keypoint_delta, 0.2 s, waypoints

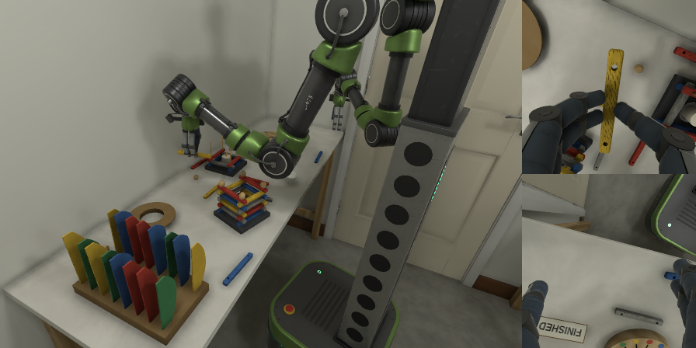R 390 478 1382, 0 100 0, -10 0 -99, 126, tips 0 -75 145, 12 75 147, -12 74 147. L -210 450 920, 0 100 -1, 18 1 98, 8, tips 0 13 145, 12 -12 147, -12 -12 147. Base. Camera 1381, 3 50 87, 100 -5 0

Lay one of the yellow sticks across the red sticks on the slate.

R500500500499500495500500504t500500500i500500500m500499500 L537496571502500494498500511t500480490i500516493m500516493 B500500500
